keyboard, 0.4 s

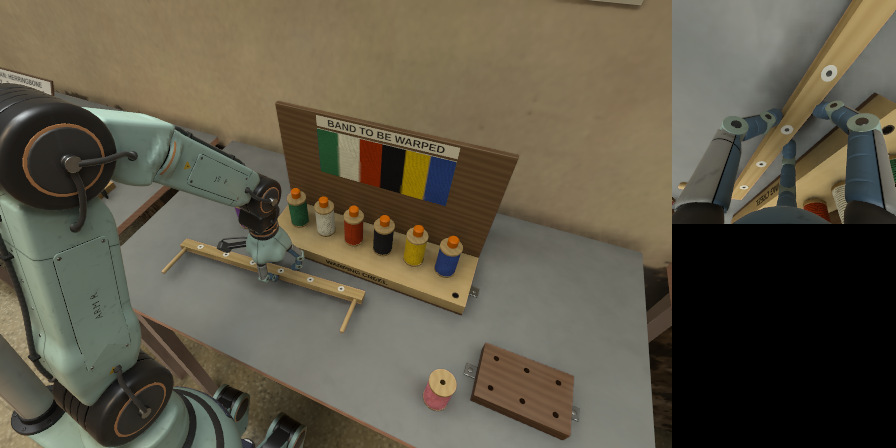R -167 717 494, 0 100 0, 36 0 93, 45, tips 0 -10 147, 31 26 147, -31 26 147. Base. Camera 753, -3 75 66, 100 4 0

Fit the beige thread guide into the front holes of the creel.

> d25 r76 w22 i7 e1 l7 x15
